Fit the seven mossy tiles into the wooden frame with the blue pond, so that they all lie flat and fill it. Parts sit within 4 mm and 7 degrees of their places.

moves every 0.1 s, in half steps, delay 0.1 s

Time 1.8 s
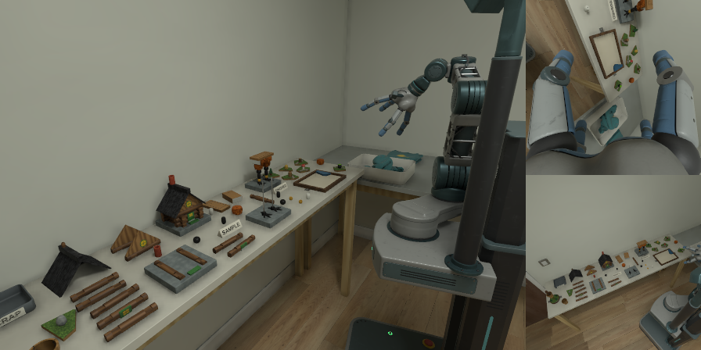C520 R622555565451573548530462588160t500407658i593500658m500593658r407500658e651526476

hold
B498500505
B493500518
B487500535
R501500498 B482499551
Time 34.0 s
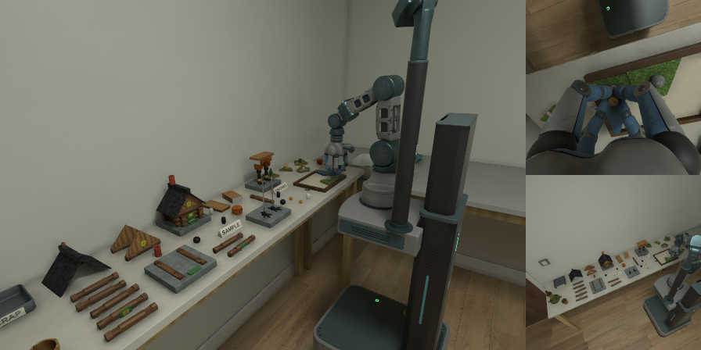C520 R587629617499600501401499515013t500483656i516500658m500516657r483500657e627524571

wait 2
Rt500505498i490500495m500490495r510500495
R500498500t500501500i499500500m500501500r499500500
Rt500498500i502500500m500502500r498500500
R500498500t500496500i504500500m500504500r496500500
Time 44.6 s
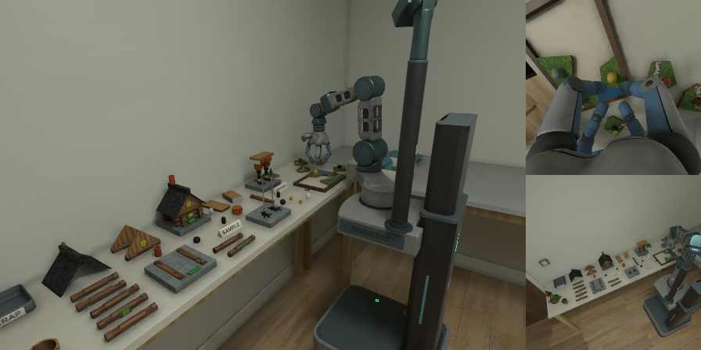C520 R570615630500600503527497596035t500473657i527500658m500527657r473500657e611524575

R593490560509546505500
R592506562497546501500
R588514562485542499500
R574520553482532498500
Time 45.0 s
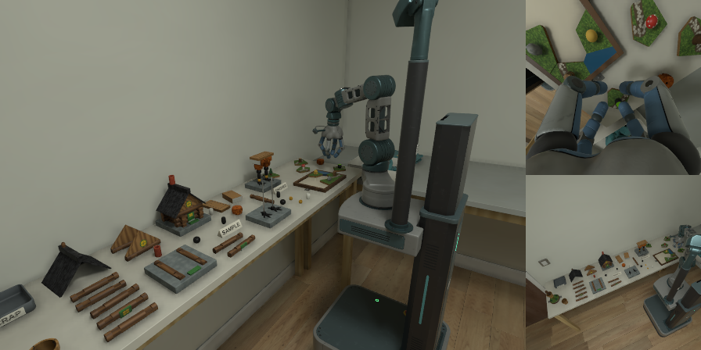C520 R589612642498600509555493583035t500473657i527500658m500527657r473500657e619524574

R554524539488520498500
R532526522494510498500
R514520509
R503514503
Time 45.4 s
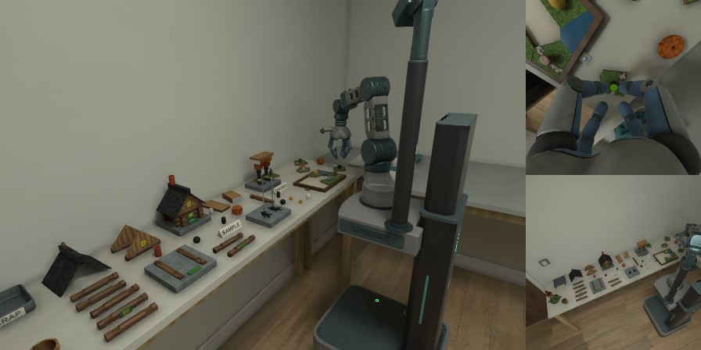C520 R601617651500600499569501573035t500473657i527500658m500527657r473500657e618525586

R500506500
hold
hold
hold
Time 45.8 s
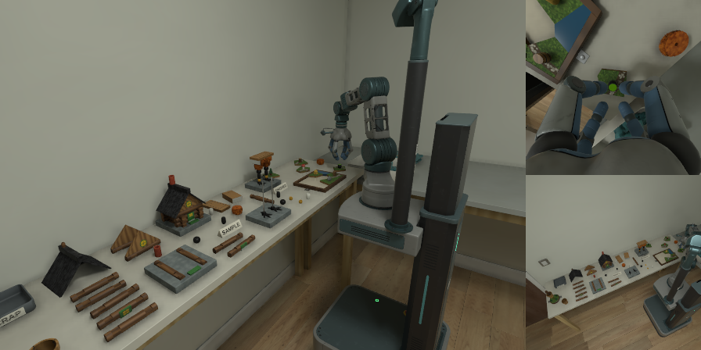C520 R601618651500600500569500573035t500473657i527500658m500527657r473500657e618526587

R501520498
R501538498
R501548498
R500548500t500505500i495500500m500495500r505500500
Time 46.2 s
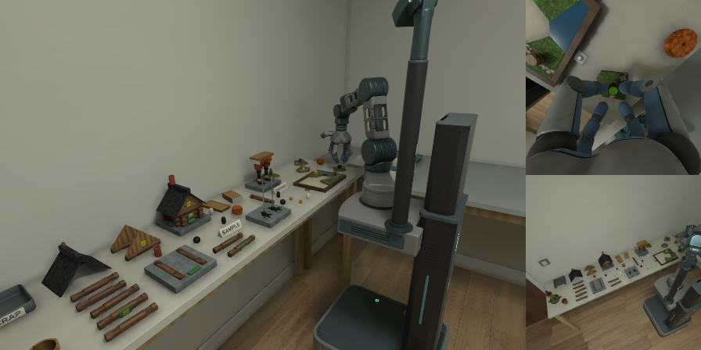C520 R602624651500600499569500573035t500473657i527500658m500527657r473500657e618526588

R500538500
R500524500t500505500i495500500m500495500
R500510500t500505500i495500500m500495500r505500500
Rt500505500i495500500m500495500r505500500
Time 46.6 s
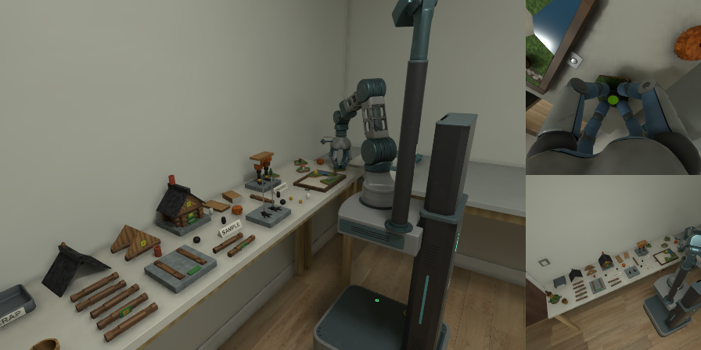C520 R602630651500600499569500573025t500478657i522500658m500522658r478500657e617527591

Rt500505500i495500500m500495500r505500500
Rt500503500i495500500m500497500r505500500
Rt500503499i495500498m500495498r504500498
Rt500507496i489500494m500488494r511500494
Rt500512493i482500490m500482490r517500490
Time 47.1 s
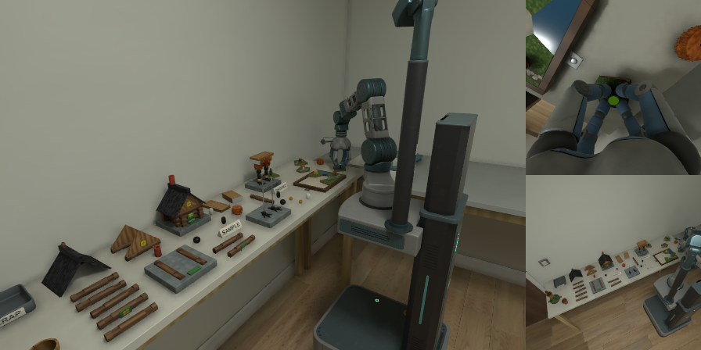C520 R602630651500600500569500573019t500481658i519500659m500519658r481500658e617527591

Ri482500489m500481489r518500490
Ri482500490m500482490
R499488497
R497466497i483500491
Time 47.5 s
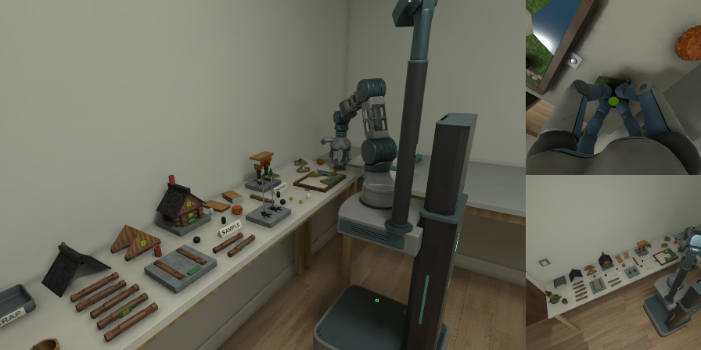C520 R602631651500600500569500573016t500483657i518500657m500518657r483500657e617527591

R494448493500486500500
R490446488500458500500
R485454482500436500500
R482464479500428500500e516496474
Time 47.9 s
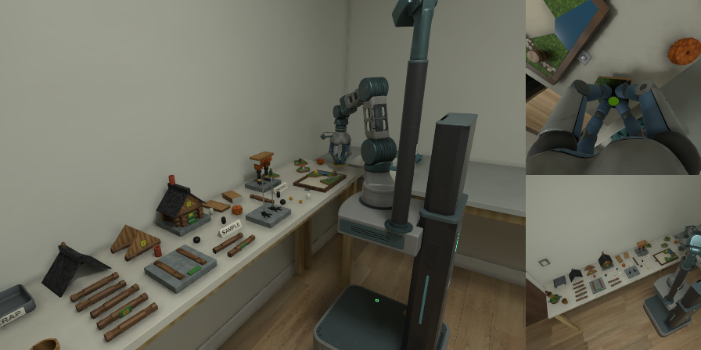C520 R600622649500600500559500581016t500483657i518500657m500518657r483500657e618526586

R482472479500426500500
R483478477500428500500
R479484475498428499500
R479488475500426500500
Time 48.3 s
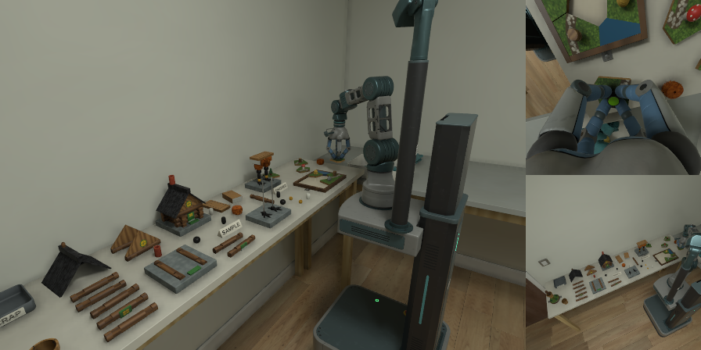C520 R597615645500600500510500600016t500483657i518500657m500518657r483500657e620525581

R481492476500426500500
R483494477500428500500
R480494478498428499500
R480496478498428499500
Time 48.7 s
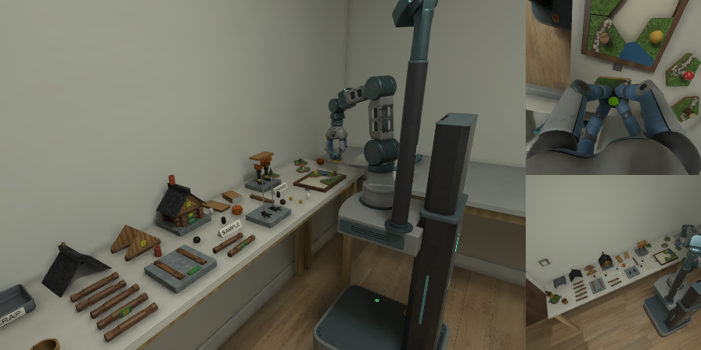C520 R593613640500600501458499591016t500483657i518500657m500518657r483500657e622524577

R480496478500428500500
R483498477500428500500
R483498477500426500500
R483500477498426499500
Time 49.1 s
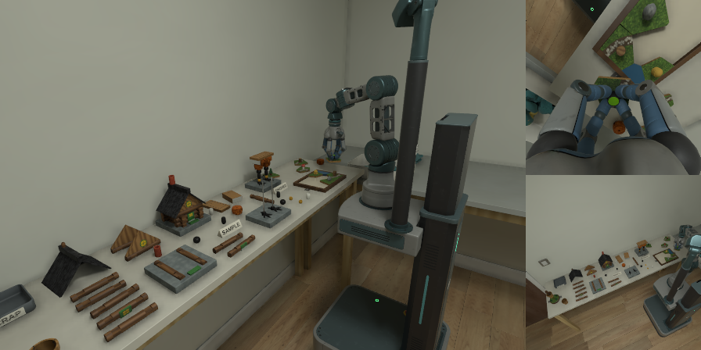C520 R589613635500600500418500558016t500483657i518500657m500518657r483500657e623524575

R480500478500428500500
R480500478500428500500
R481502476500428500500
R481502476500426500500
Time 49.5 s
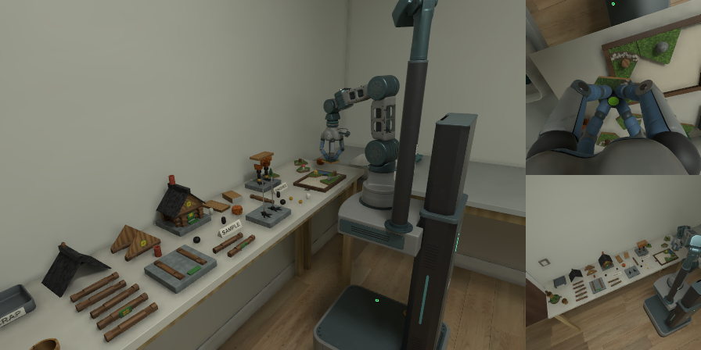C520 R585613630500600500400500508016t500483657i518500657m500518657r483500657e623524574

R479504475500426500500
R480504473500428500500
R478506473500428500500
R476508472500428500500
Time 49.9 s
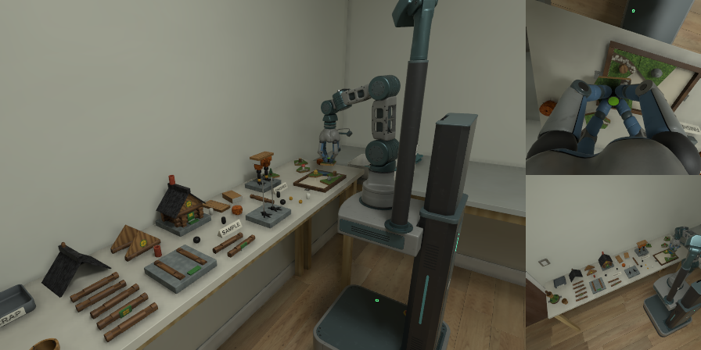C520 R581613625500600500410500457016t500483657i518500657m500518657r483500657e624524572

R475514470498428499500
R476520468498426499500
R477532470500440500500
R480544473500464500500
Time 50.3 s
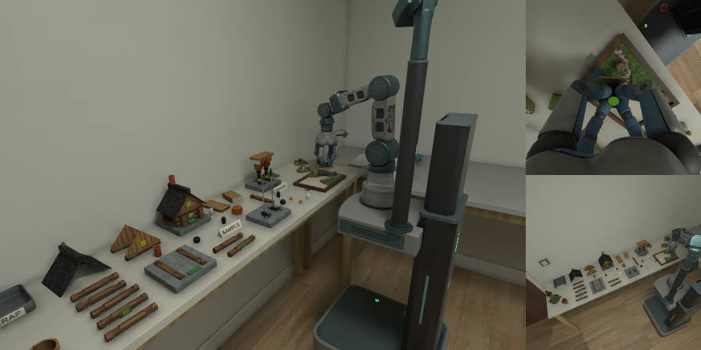C520 R575616619500600500444500417016t500483657i518500657m500518657r483500657e623524572

R485544484500484500500
R494532493
R501518498
R500508500
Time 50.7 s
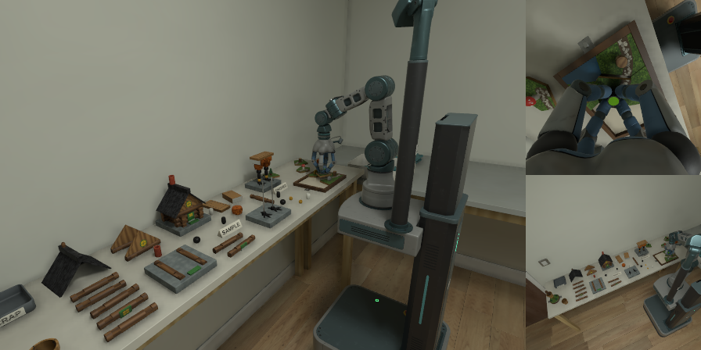C520 R572625615501600500459500409016t500483657i518500657m500518657r483500657e620524574

hold
R500500500
hold
hold
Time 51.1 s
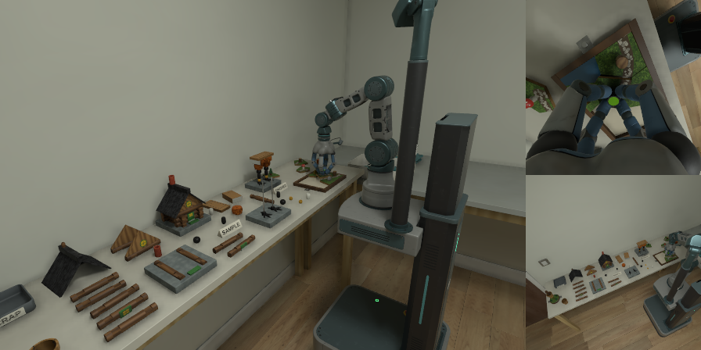C520 R572626615500600500459500409016t500483657i518500657m500518657r483500657e619524574

hold
hold
R500502500
R499504497499502502500
R499508496499504502500
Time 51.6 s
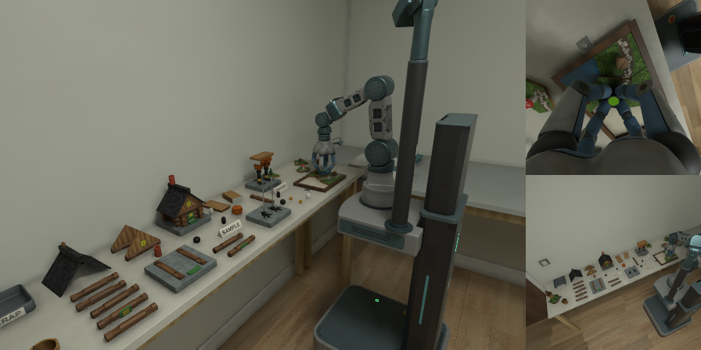C520 R572626615500600500459500409016t500483657i518500657m500518657r483500657e619524574

R501510498
R500510500
R500510500
R500508500
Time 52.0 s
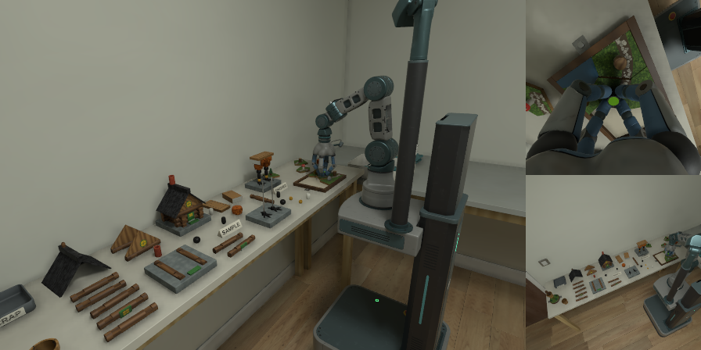C520 R572628615500600500457500410016t500483657i518500657m500518657r483500657e619524575

R502508501
hold
hold
hold
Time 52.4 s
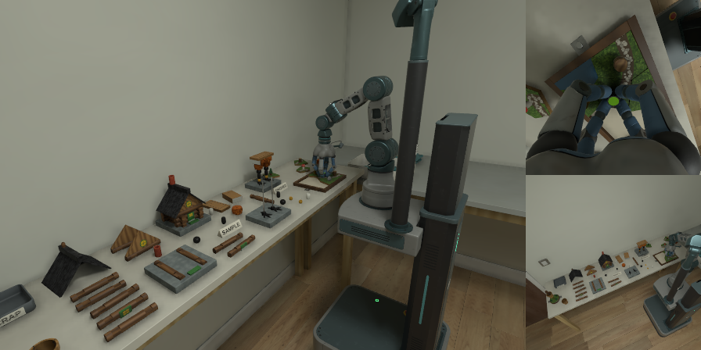C520 R573629615500600500457500410016t500483657i518500657m500518657r483500657e618524575

Rt500505498i491500496m500491496r509500496
R499498502t500501500i501500500m500500499r501500500
Rt500498500i502500500m500502500r498500500
R500498500t500496500i504500500m500504500r496500500
R500498500t500494500i505500500m500505500r494500500
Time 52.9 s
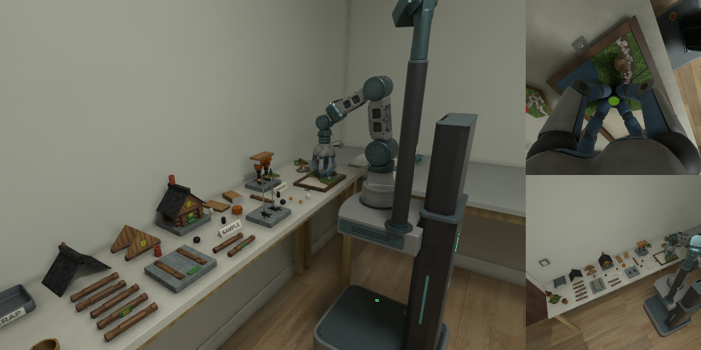C520 R573629615500600500457500410020t500481657i520500658m500520657r481500658e618524575

Rt500494500i505500500m500505500r494500500
Rt500497500r496500500
Rt500499500
hold
R500488500t500498500i502500500m500502500r498500500
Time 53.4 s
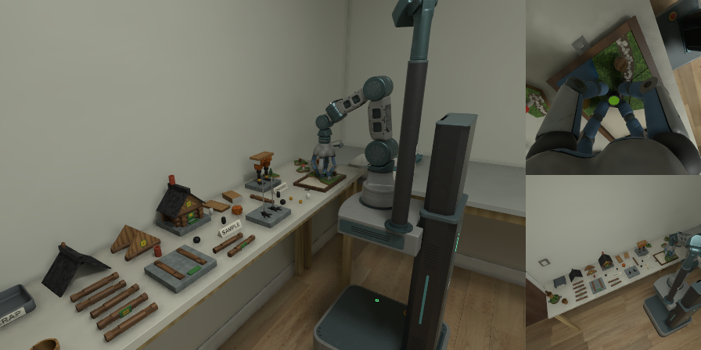C520 R573629615500600500457500410031t500475657i525500658m500525658r475500657e619524575

R497466501
R485444518502502501500
R467432543504506501500e497502509
R448436562514512507500
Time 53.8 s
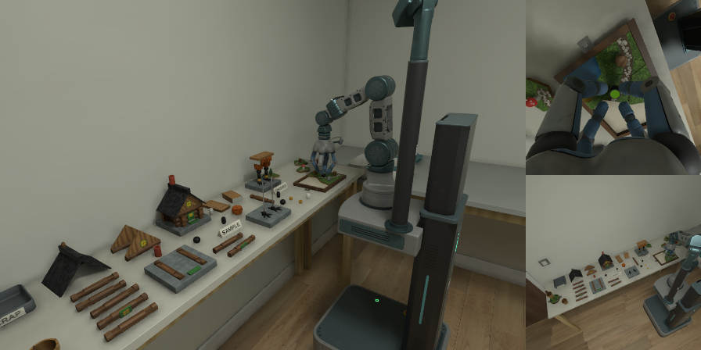C520 R571622616499600500457500410034t500474657i527500658m500527658r473500657e620524574

R434452570531520520500
R420470567542526530500
R412482561546532538500
R402490552534536536500
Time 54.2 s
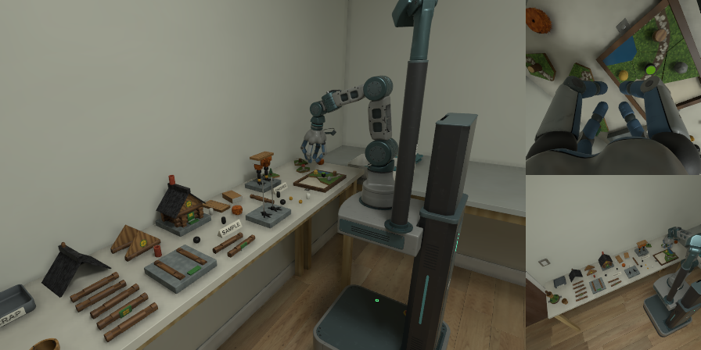C520 R558612630489597519445510417035t500473657i527500658m500527658r473500657e618524574

R389496540509538529500
R380502526483538513500
R380504514460536494500
R382506497451534482500
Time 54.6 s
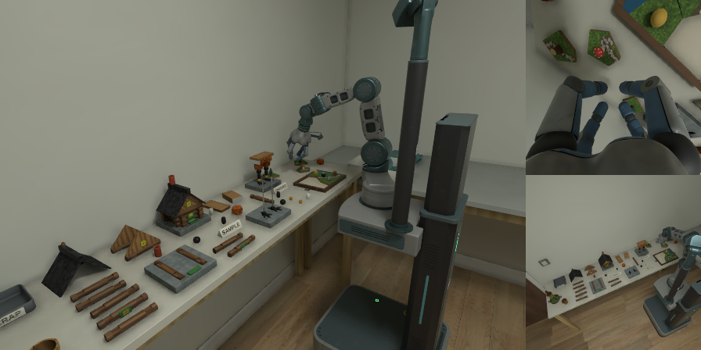C520 R536611639479593532423504436035t500473657i527500658m500527658r473500657e605526580

R384510485454530475500
R398512477466522477500
R422514476481514487500
R450514480493506495500
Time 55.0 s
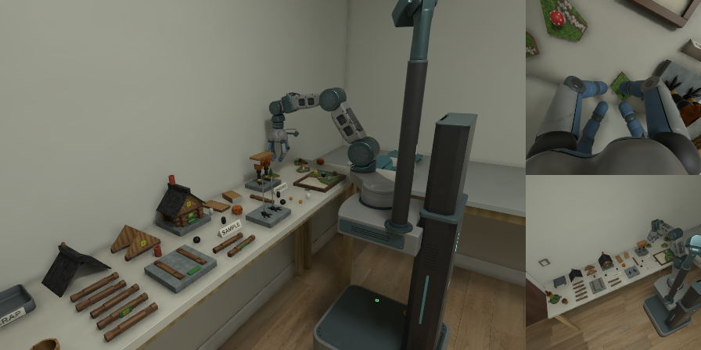C520 R513613637498600503412500453035t500473657i527500658m500527658r473500657e573537593

R474512488
R488512493
hold
hold
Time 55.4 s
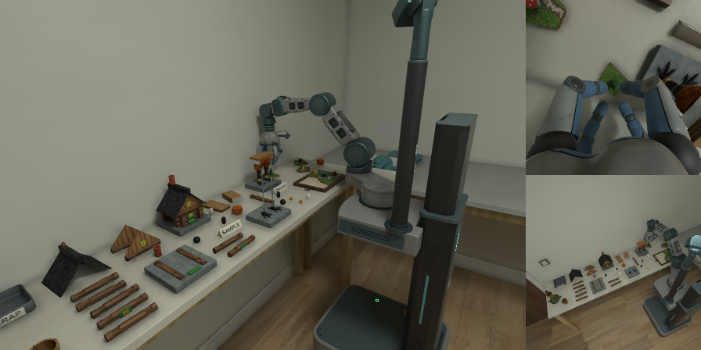C520 R506615634501600500410501456035t500473657i527500658m500527658r473500657e565540594

hold
hold
R499522502
R499546502
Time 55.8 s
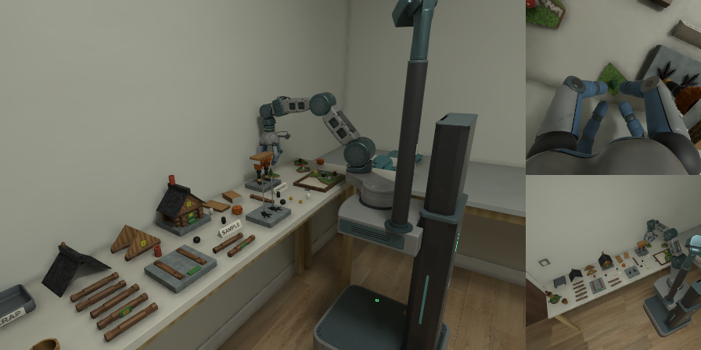C520 R506616633500600500410500456035t500473657i527500658m500527658r473500657e566540594

R500560500
R500560500t500504500i495500500m500495500r505500500
R501548498
R500532500t500504500i495500500m500495500r505500500e502514507
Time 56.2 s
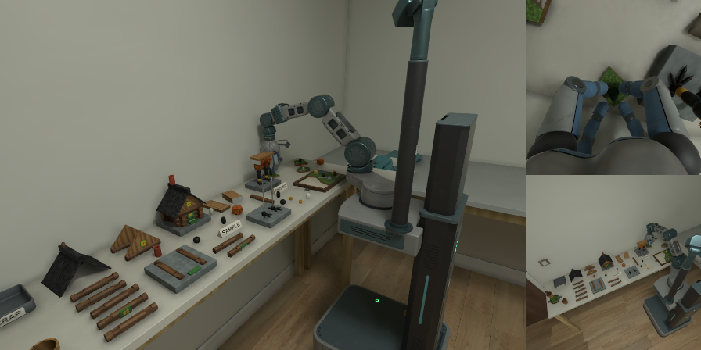C520 R506628634500600500410500456031t500475657i525500658m500525658r475500657e564542595

R502514501t500504500i495500500m500495500r505500500
Rt500504500i495500500m500495500r505500500
Rt500504500i495500500m500495500r505500500
Rt500504500i494500500m500495500r505500500
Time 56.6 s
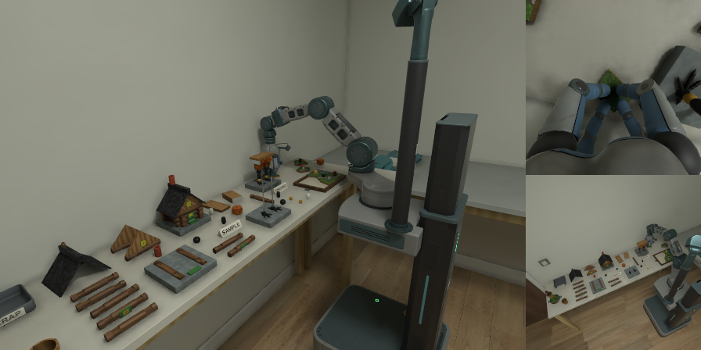C520 R506631634500600500410500456021t500480657i520500658m500520658r480500658e564544596

Rt500501500i498500499m500498499r502500499
Rt500504497i491500495m500491495r509500495
Rt500509495i484500491m500485491r515500491
Rt500511494i481500490m500481490r519500490
Ri482500490m500483491
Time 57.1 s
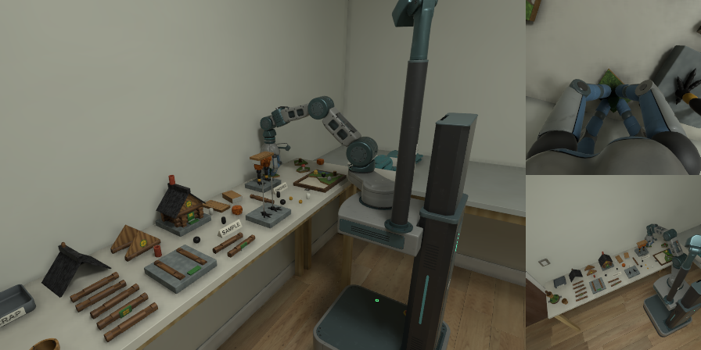C520 R506631634500600500410500456017t500481657i518500657m500518657r482500657e564544596

R500488500500502500500r517500491
R504464499
R525442503500510500500
R556428505500526500500
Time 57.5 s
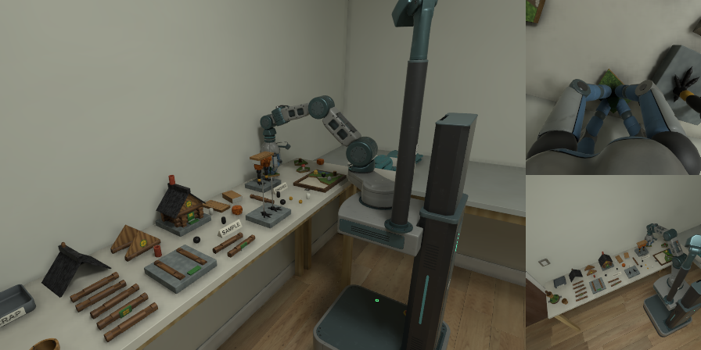C520 R506628634500600500410500456016t500482656i518500657m500517657r483500657e565543596

R587434502500544500500
R608450491498558499500
R611470475498566499500
R604484459498570499500
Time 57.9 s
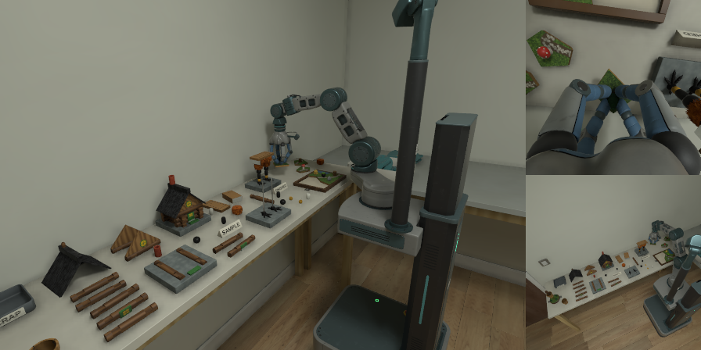C520 R522615634500600501401500483016t500482656i518500657m500517657r483500657e580534592

R589496437498572499500
R574506414498572499500
R556516399498566499500
R538528390498556499500
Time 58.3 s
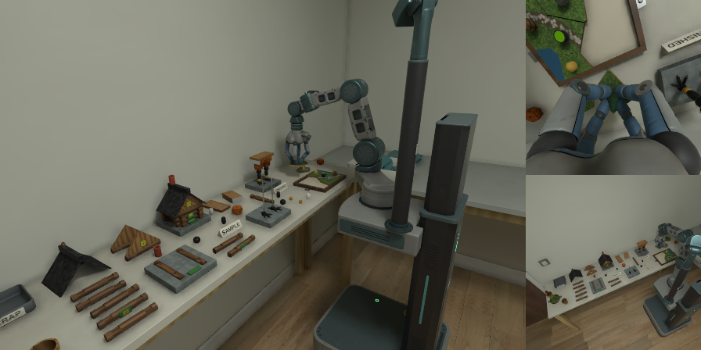C520 R541613621499600501406499534016t500482656i518500657m500517657r483500657e598526581

R521540401498540499500
R512548428499522497500
R504546459
R500534483498502499500
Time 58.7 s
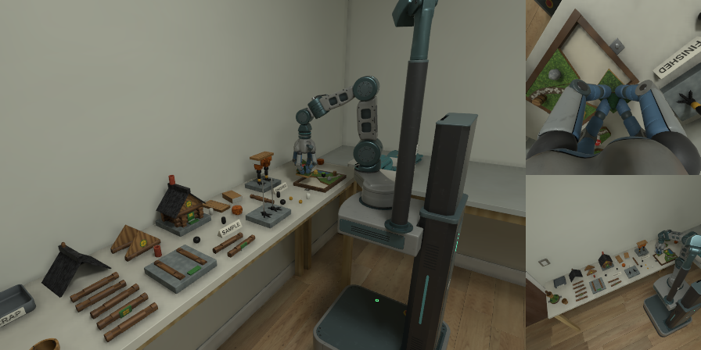C520 R547621602500600501420499560016t500482656i518500657m500517657r483500657e606524574

R499520496
hold
hold
hold
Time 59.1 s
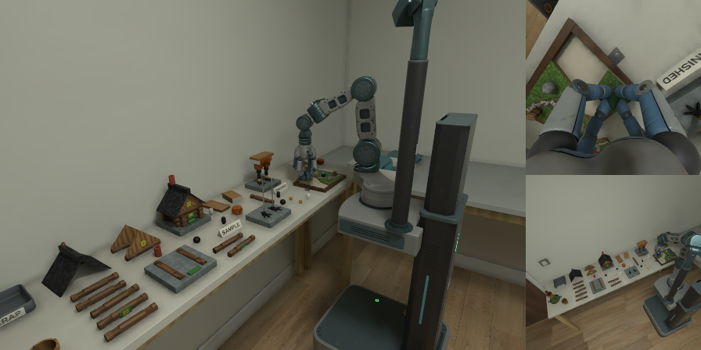C520 R547626600500600500421500561016t500482656i518500657m500517657r483500657e604524574

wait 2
R502502501498498499500
R504506501
R503510503498496499500
R502512501
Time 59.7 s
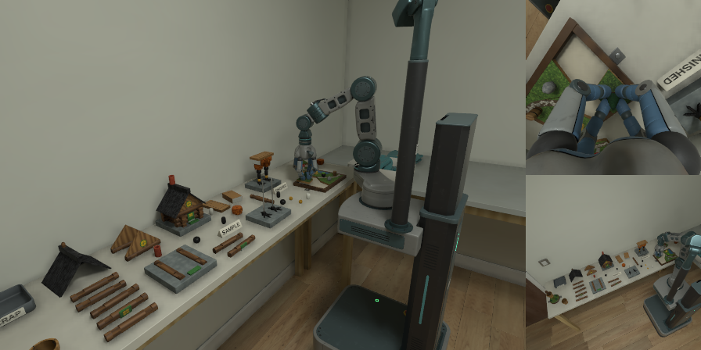C520 R547626600500600499420501560016t500482656i518500657m500517657r483500657e604524575

R500510500
R500510500
R497508501
R496508501
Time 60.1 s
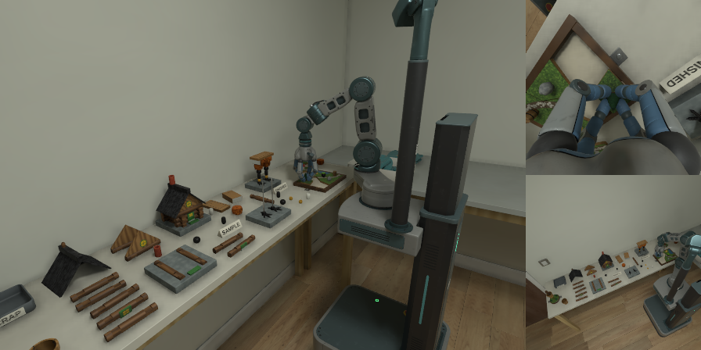C520 R548628600501600499419501559016t500482656i518500657m500517657r483500657e602524575

hold
R498502499
hold
hold
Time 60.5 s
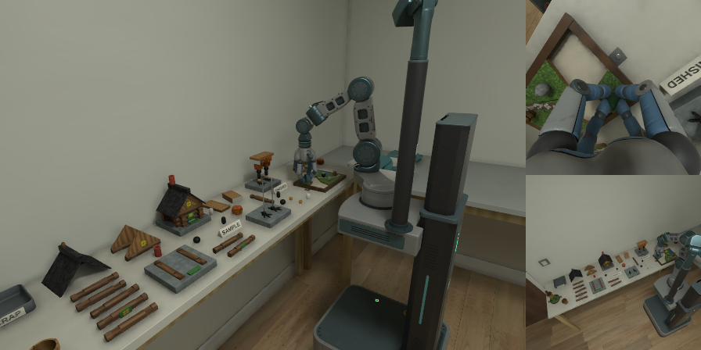C520 R547630600501600499419501559016t500482656i517500657m500517657r483500657e601524576

Rt500508497i485499493m500487494r514499493
Rt500503499i494500498m500495498r505500498
Rt500499500i501500500m500501500r499500500
Rt500497500i503500500m500503500r497500500
Rt500496500i505500500m500505500r496500500
hold
Ri503500500r497500500
Rm500501500
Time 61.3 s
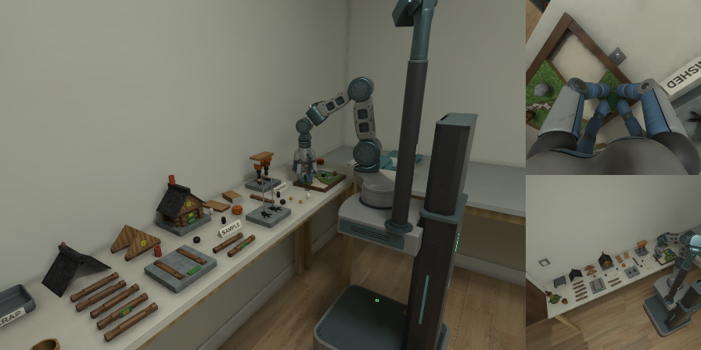C520 R547630600500600499419501559025t500478657i522500657m500522657r479500657e601524576

Rr499500500
Rt500501500
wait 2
R500478500t500497500i504500500m500504500r497500500
R501454503t500496500m500505500r496500500
R502426513502502501500m500504500
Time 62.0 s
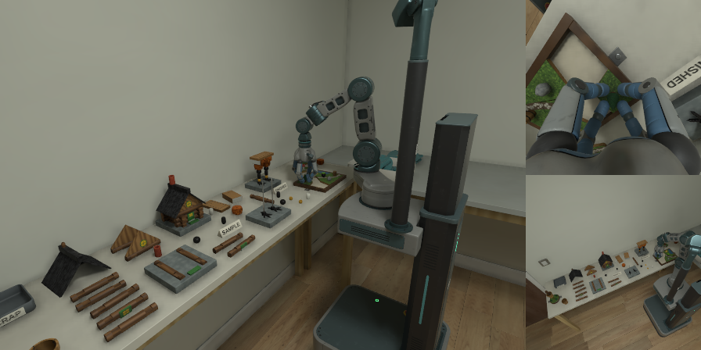C520 R547628600501600499419501559027t500477657i523500657m500523657r477500657e602524575

R502412529504506501500
R505418555513514511500t500499500
R508436582523522519500
R512464600528528523500e538500495
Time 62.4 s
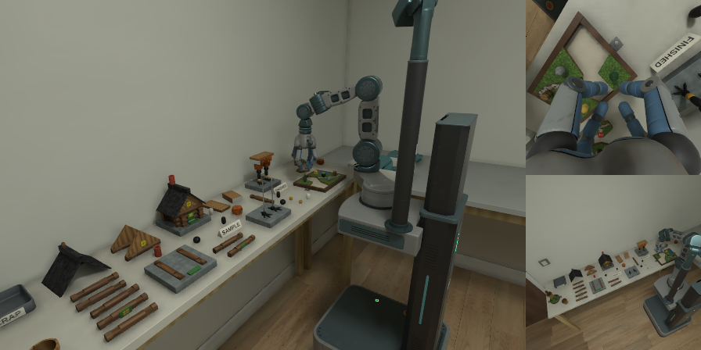C520 R547612606497600503422496563034t500474657i527500657m500527657r474500657e610523572

R511490610525530520500e516502508
R509510616508532507500
R505520619488532493500
R504530617473528486500
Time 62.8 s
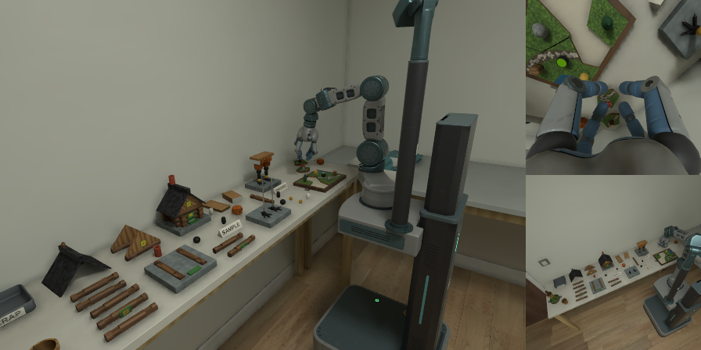C520 R550608628488597519439478576034t500474657i527500657m500527657r473500657e612524574

R508534607469524485500
R508534584479516488500
R505532557491510495500
R502524529
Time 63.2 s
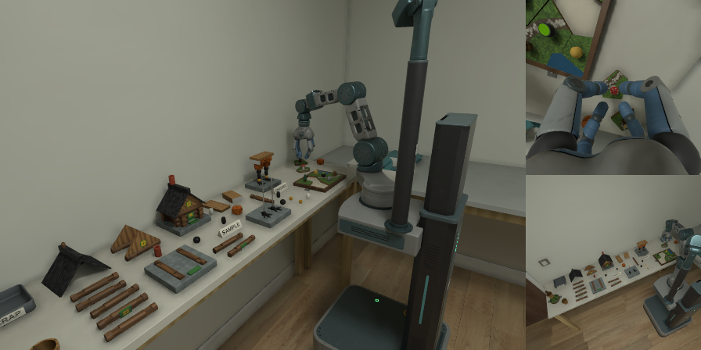C520 R551614650500600500452499588034t500474657i527500657m500527657r473500657e595531594

R500518511502502501500
R499510502
R499504502
R500500500
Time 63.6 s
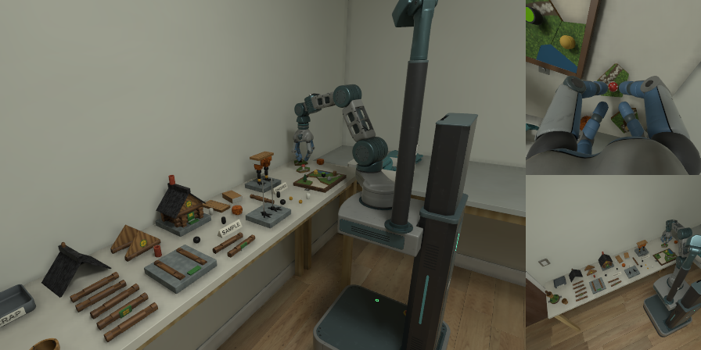C520 R552619654500600500454500589034t500474657i527500657m500527657r473500657e593533598

hold
hold
R500516500
R502534501
R502542501
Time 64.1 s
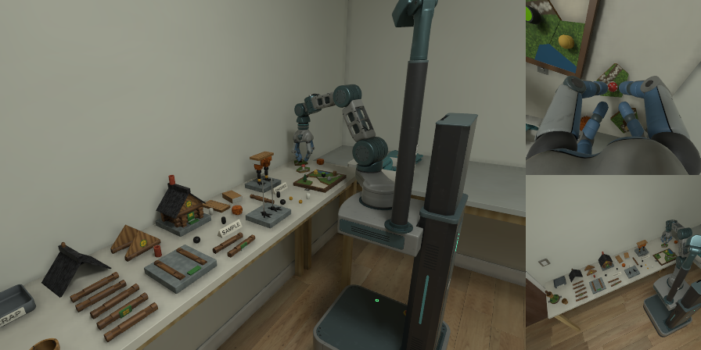C520 R552620654500600500454500589034t500474657i527500657m500527657r473500657e593533598

R502540501t500504500i495500500m500496500r504500500
R500532500
R500522500i495500500m500496500r504500500
Rt500504500i495500500m500496500r504500500
